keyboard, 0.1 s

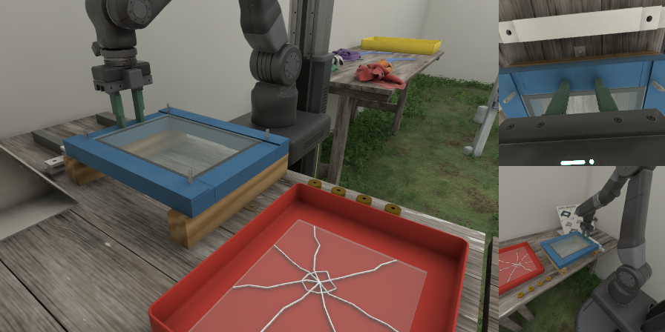R -265 237 678, 0 100 0, 59 0 81, 38. Base. Camera 336, 0 46 89, 100 -1 0

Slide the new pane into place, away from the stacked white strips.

> a3 r13 w3 q4
